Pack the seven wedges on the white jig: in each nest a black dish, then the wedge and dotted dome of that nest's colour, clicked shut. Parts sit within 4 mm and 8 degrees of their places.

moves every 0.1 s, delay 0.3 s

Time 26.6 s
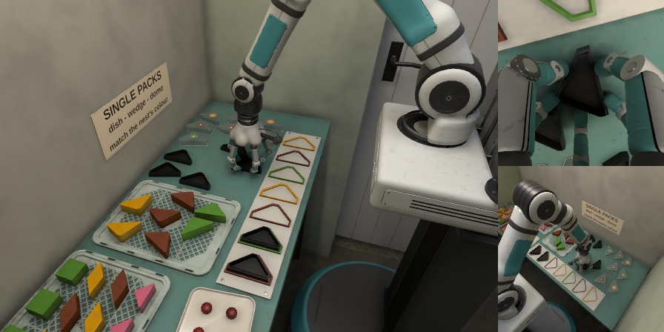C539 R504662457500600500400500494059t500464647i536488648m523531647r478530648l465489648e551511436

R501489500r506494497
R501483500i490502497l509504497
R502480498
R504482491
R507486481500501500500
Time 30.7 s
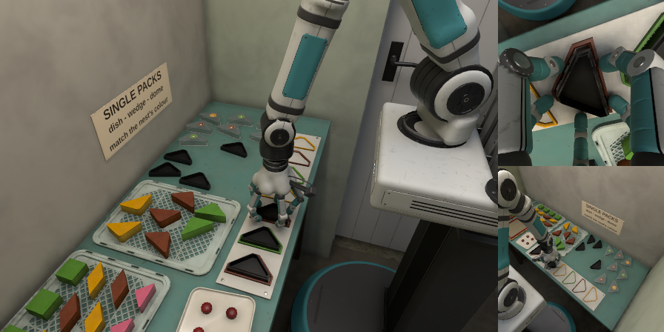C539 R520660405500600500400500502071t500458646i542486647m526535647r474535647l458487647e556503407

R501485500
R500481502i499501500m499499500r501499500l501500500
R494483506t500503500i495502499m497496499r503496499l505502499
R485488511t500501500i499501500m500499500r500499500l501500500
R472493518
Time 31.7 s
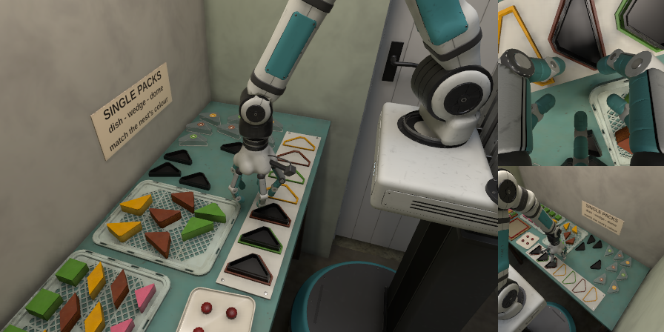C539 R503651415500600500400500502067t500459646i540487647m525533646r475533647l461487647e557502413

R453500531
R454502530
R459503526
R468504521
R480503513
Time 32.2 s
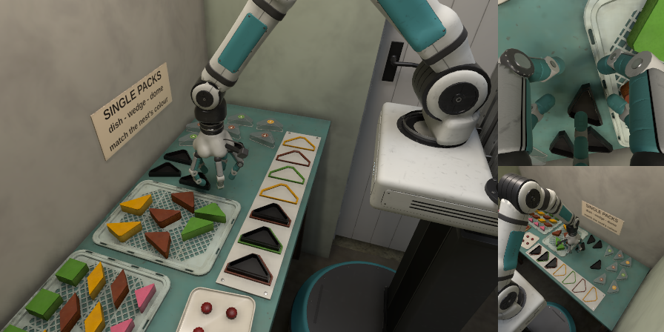C539 R479652431500600500400500502068t500458646i540487647m525533646r475534647l460487647e547511420

R491502507
R498501503
hold
hold
R501504500
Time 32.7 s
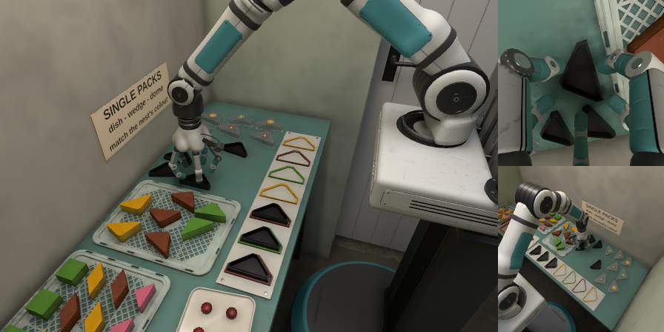C539 R466654439500600500400500502068t500458646i540487647m525533646r475534647l460487647e539520424

R501510500
R501514500
R501515501
R501512501
R501508500t500501500i498500500m499499500r501499500l502501500
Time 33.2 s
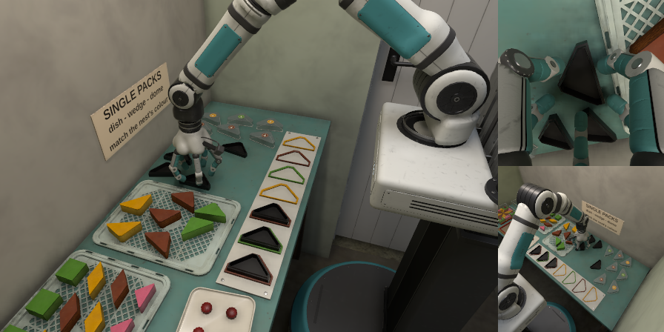C539 R466658438500600500400500502068t500458646i540487647m525533646r475534647l460487647e537523424

R501503500t500505500i495501500m497496500r503496500l505502500
Rt500508500i492502500m495493500r505493500l508503500
Rt500510500i490503500m493492500r506491500l510503500
Rt500503500i499500499m498498499r501498499l502501499
Rt500502498i494502497m496496497r503496497l506502497
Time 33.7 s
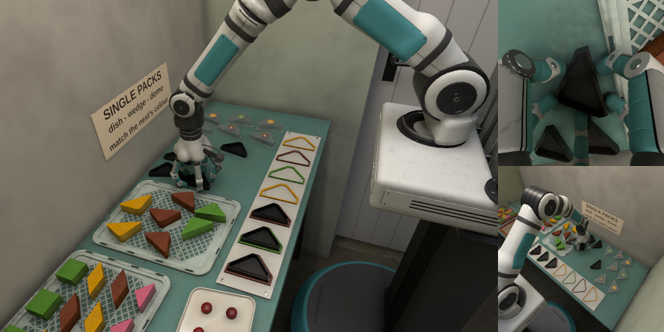C539 R466662438500600500400500502060t500463646i536488647m523531647r478531647l464488647e535525425

R502499501t500505497i490503496m494493496r506493496l510503495
R501493501
R501486500l509503497
R502480500i491501497
R504477500
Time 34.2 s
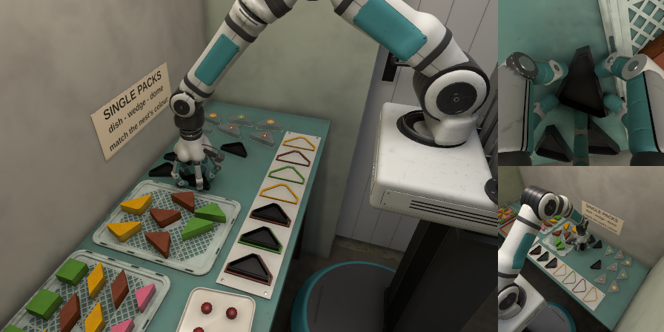C539 R466661439500600500400500502057t500464646i535489646m522529646r478530646l465489646e536524425

R510478499
R519483497
R533491494
R545496491
R553499489
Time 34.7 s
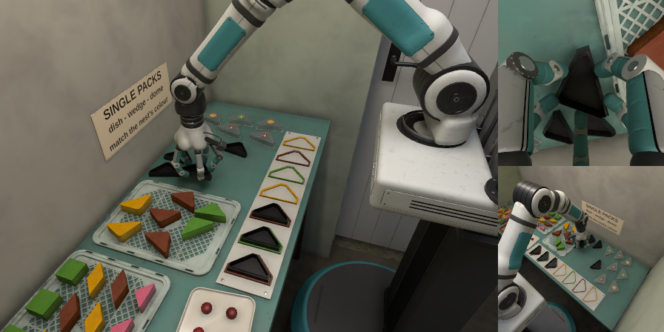C539 R469652438500600500400500502057t500464646i535489646m522529646r478530646l465489646e540518424

R556499489
R557499489
R557500489500499499500
R556502489
R554504489
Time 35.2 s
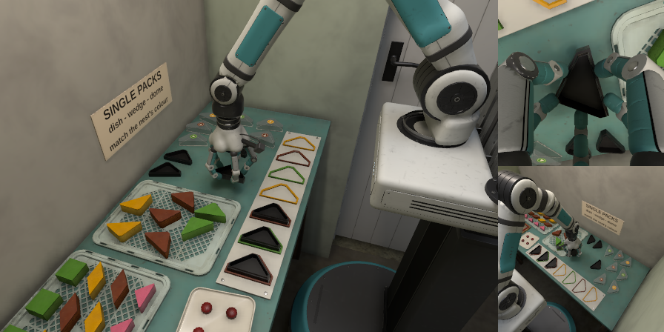C539 R497650432499600500400499502057t500464646i535489646m522529646r478530646l465489646e555504421

R548507490
R539509492
R525508496
R513506498
R505503500
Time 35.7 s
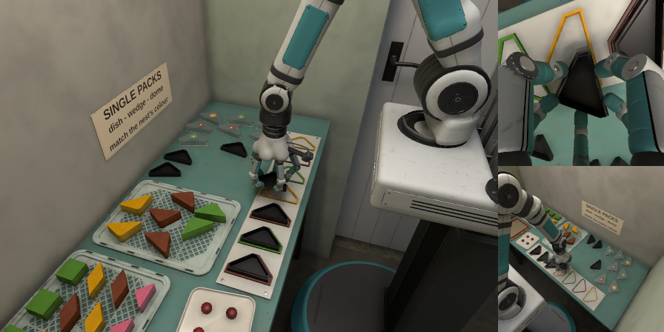C539 R524653426500600500400500501057t500464646i535489646m522529646r478530646l465489646e565498418

R502501500
hold
hold
R500502501i491500497m493494497r506495498
R500505501
R500507501
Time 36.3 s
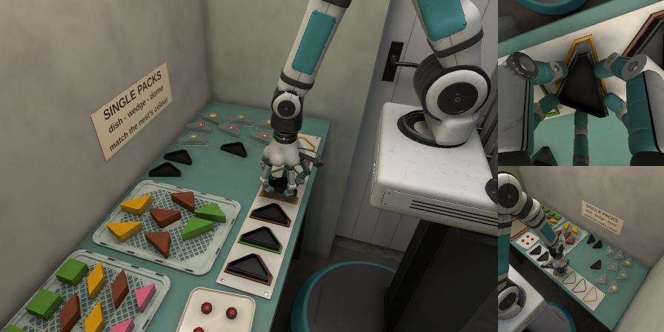C539 R527655425500600500400500501057t500464646i535489646m522529646r478530646l465489646e564498418

R501508501
R501507500
R501505500500500501500
R501503501
R502502501t500504499i493500498m495496498r504496498l507502498
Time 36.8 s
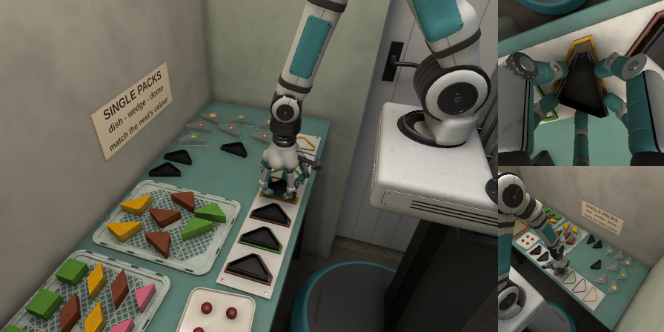C539 R527659426500600500400500501057t500464646i535489646m522529646r479530646l465489646e560501419

Rt500501500i498500500m498499500r501499500l502501500
Rt500499500i501500500m500501500r500501500l499500500
hold
Rt500499500i501499500m500501500r500501500l499500500
Rt500499500m500501500r500501500l499500500
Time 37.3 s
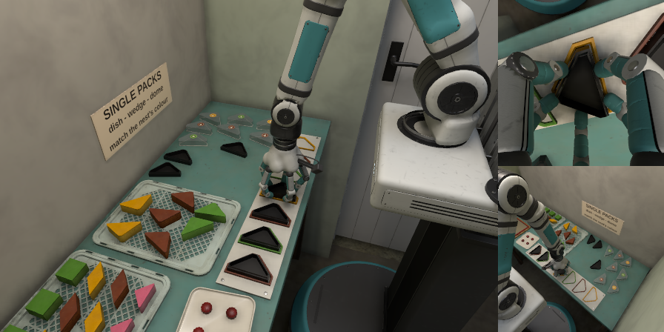C539 R527660425500600500400500501060t500463646i536489646m523530646r478531646l464489647e559501419

Rt500497500i503498500m502503500r498503500l497499500
Rt500496500i504498500r498503500
Rt500497500i504498500
Rt500499500i502499500
Rl499499500
Rt500499500
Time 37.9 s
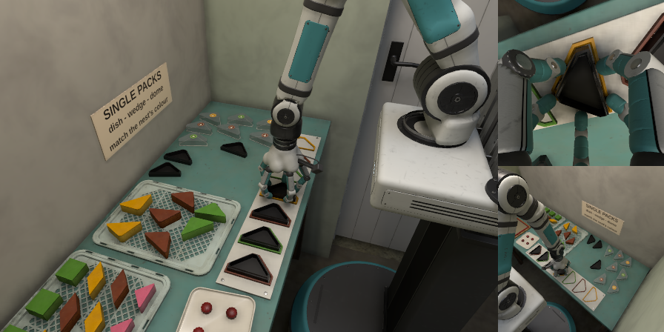C539 R527660425500600500400500501067t500459646i540487646m525533646r476534646l461488647e559501419

R501498500m500501500
R501494500r499500500l499500500
R501490501
R501485501
R499483502t500498500i502500500m501502500r499502500l498499500
R492484506500501500500t500496500i503499500m502503500r498503500l497499500
R482488511
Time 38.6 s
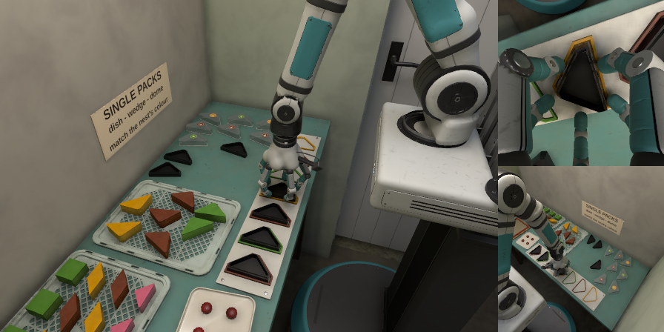C539 R527658425500600500400500501069t500458646i540487646m525534646r475534646l460487647e561500419

R467493519500501500500
R454498526500502500500
R446500530
R443500531500502500500
R442499532500502500500
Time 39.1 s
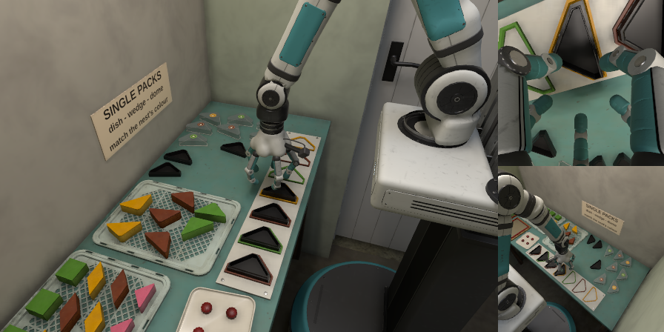C539 R513651433500600500400500503076t500454646i543486646m527537647r473537647l457486647e561500421

R442499532500502501500
R442499533500502501500
R443499533500502501500
R443501532501502501500
R444503531501502501500
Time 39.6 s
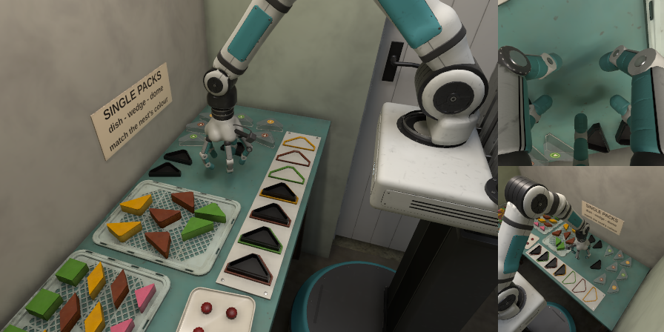C539 R481652450501600499400501507076t500454646i543486646m527537647r473537647l457486647e546514430

R451505527500502501500
R461506522500502501500
R475505514
R488503507
R497501502
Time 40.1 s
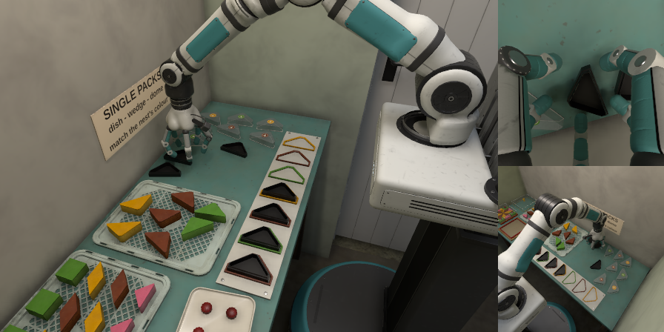C539 R455654464501600499401501511076t500454646i543486646m527537647r473537647l457486647e535530436

R500500501
hold
hold
R501503500
R501508500
R502511500
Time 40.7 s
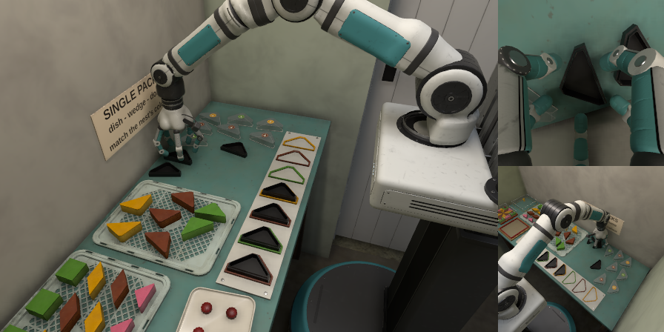C539 R450655467500600500401500511076t500454646i543486646m527537647r473537647l457486647e531538438

R501511500
R501509500
R501506500t500501500i499501500m499499500r501499500l502501500
Rt500505500i495502500m497496500r503496500l505502500
Rt500508500i492503500m495493500r505493500l509503500
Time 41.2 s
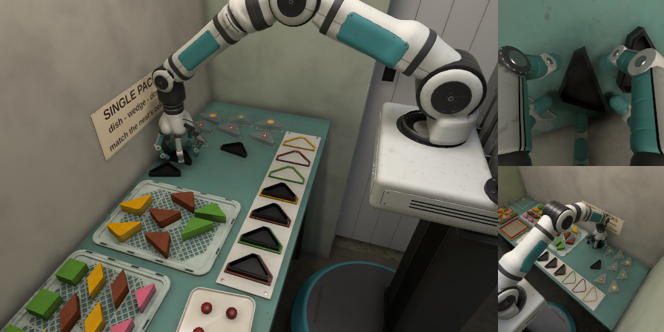C539 R450660467500600500401500511076t500454646i543486646m527537647r473537647l457486647e530541438

R502499500500501500500t500510500i490503500m494491500r506491500l510503500
Rt500511500i489503500m493491500r507491500l511503500
Rt500508500i493502500m499500500r501499500l502501499
Rt500501499i497501499m496496498r503497498l506503498
Rt500504497i493502496m493492495r506492495l511504495
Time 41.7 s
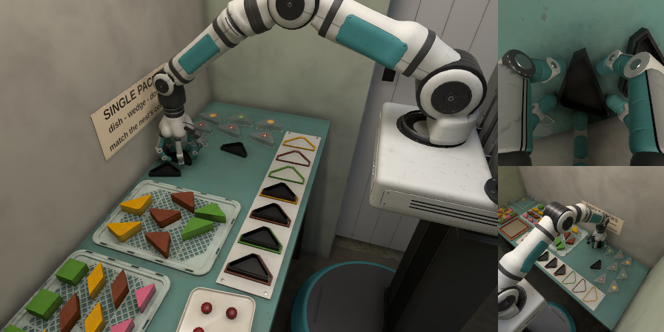C539 R450662467500600500401500512060t500463646i535489647m524531647r477531647l464488647e529542438

R500499501t500503497r507491496
R501494501m493493497r506493497l510504496
R501488500l509504497
R502482500
R504480500
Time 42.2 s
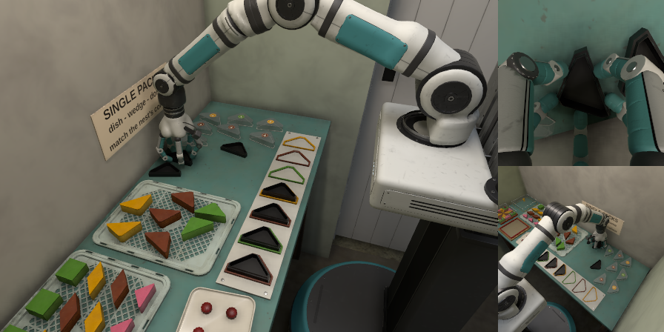C539 R450662467500600500401500512058t500464646i534489646m523530646r478529646l466488647e530541438

R511481498t500504499i493501498l509505497
R522486495500499500500
R538491492500498500500
R552496488500498500500r505494498
R560499486500498500500m492494498
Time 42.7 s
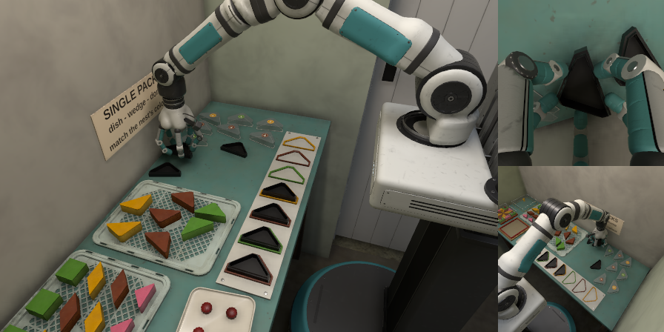C539 R452654467500600500401500512058t500464645i534489646m523530646r478529646l466488647e532535437

R564499485500498500500
R566499484499498499500m492494497
R566500484499497499500
R566500484
R566500484500498499500
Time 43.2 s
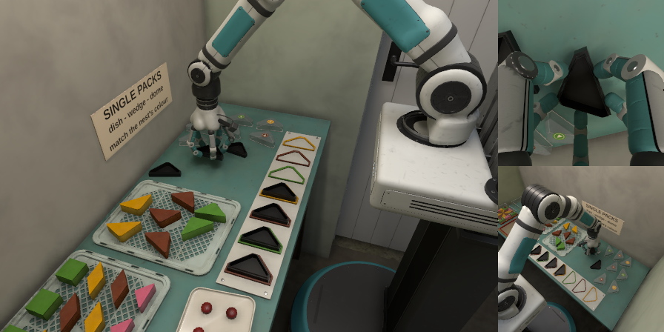C539 R479652460499600501400499508058t500464646i534489646m523530647r478529646l465488647e546516434

R565501484500498499500r506494498
R563503485500498500500
R555505487500498500500
R545506489500498499500
R529505493
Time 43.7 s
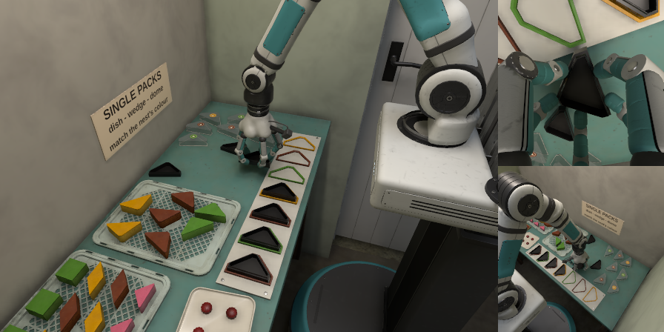C539 R514652451499600500400499504058t500464646i534489646m523530646r478529646l465488647e562502430

R514503497
R505502499
hold
Rm491495497r506494497
R501499501
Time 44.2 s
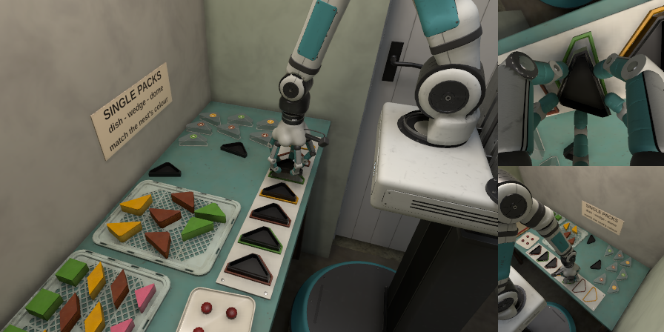C539 R534655446500600500400500502058t500464646i534489646m523530646r478529646l465488647e568498429

hold
R501502500500502500500i493500498
R501505500500505500500
R502508500500505500500
R502508500
R501507500
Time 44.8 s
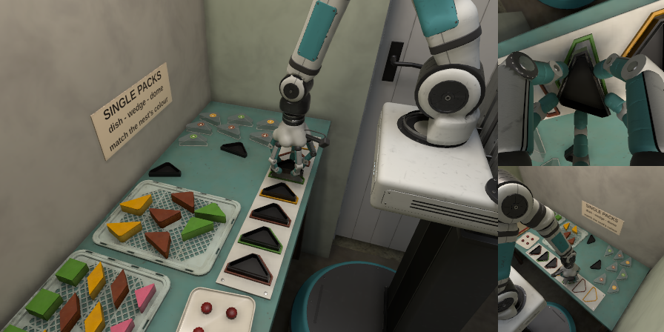C539 R534656446500600500400500504058t500464646i534489646m523530646r478529646l465488647e567499430

R501505500
R501504500
Rt500503499i494500498m493496498r505496498l506504498
Rt500501500i498500500m498499500r502499500l502501500
Rt500499500i501500500m500501500r500501500l499500500
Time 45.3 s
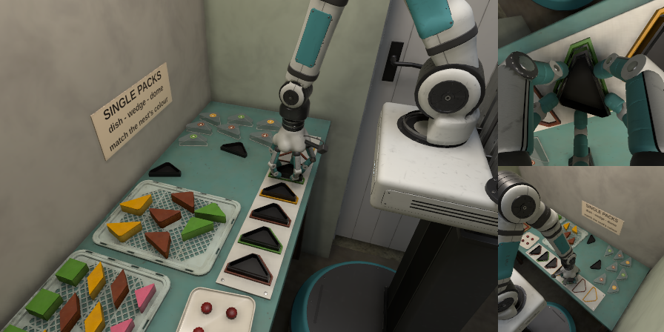C539 R534660446500600500400500507058t500464646i534489646m523530646r478529646l465488647e564501431

Rm500501500
Rt500499500i501499500m500501500r500501500l499500500
Rt500499500i501499500m500501500r500501500l499500500
Rt500497500i503498500m502503500r498502500l497499500
Rt500497500m502504500r498503500
Rm502504500r498503500
Ri501500500m502503500
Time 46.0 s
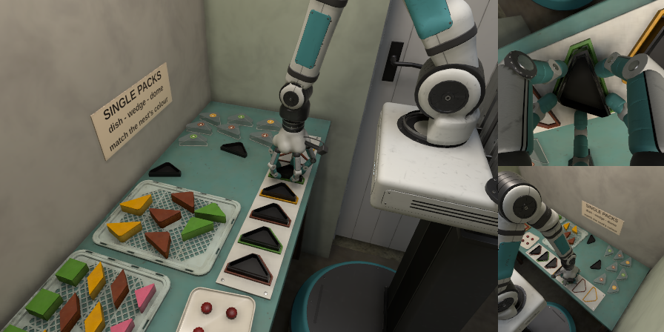C539 R534660446500600500400500507062t500462646i536489646m524531646r477531647l463488647e563501432

Rr500500499
Rt500499500i501500500m500500501r500501500l499500500
R501498501i502499500m499499500
R501494501t500498500
R501490500t500498501
R501485500m499500500
R499482500t500498500i503499500m500502500r499502500l497499499
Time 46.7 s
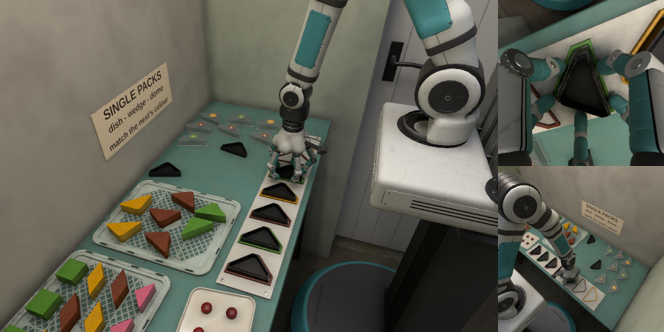C539 R534660446500600500400500507069t500459646i539487646m526535647r475534646l460487647e564501431

R492484501t500495500i506498500m503504500r497505500l494498499
R482488501t500492500i508498500m505506500r495507500l492498500
R467493502500499500500m504505500r496505500
R454498502
R446500502499499500500
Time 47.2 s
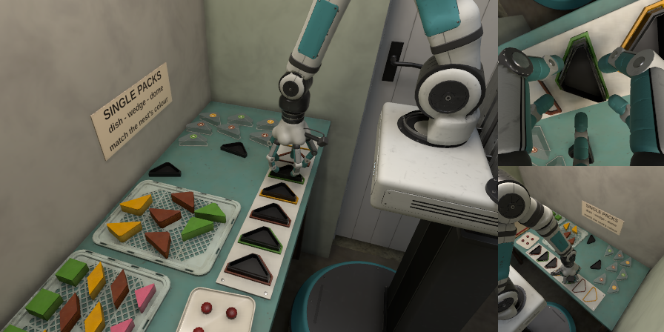C539 R532652446500600500400500507076t500454646i544486646m527537647r473537647l457486646e569497428

R442499502499498501500
R442499502500498501500
R443499502
R442499502500499501500
R442499503500498501500
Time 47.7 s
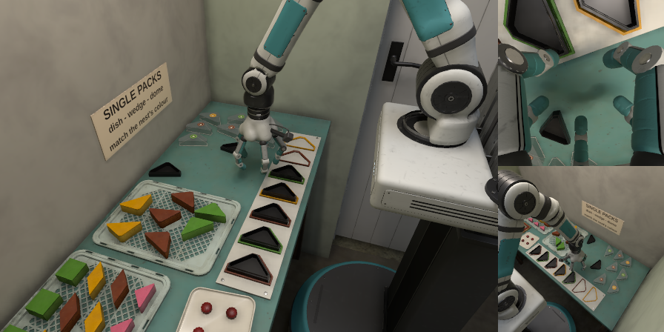C539 R504651447500600500400500505085t500449647i548485646m530541646r470541646l452485647e556505428

R442499502
R443500502500499501500
R443502503500499501500
R444504503500498501500
R451508502
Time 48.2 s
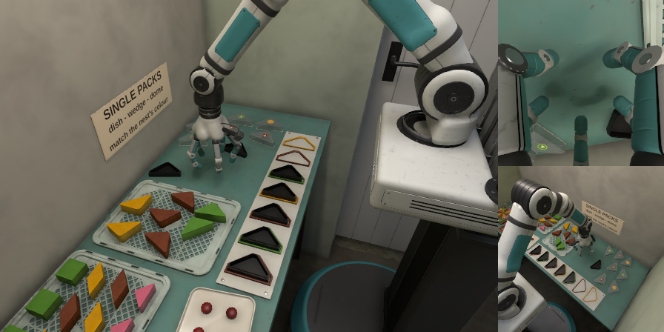C539 R472651448500600500400500502085t500449647i548485646m530541646r470541646l452485647e541519429

R461510502500499501500
R476508501
R489506501
R497502501
R500500501
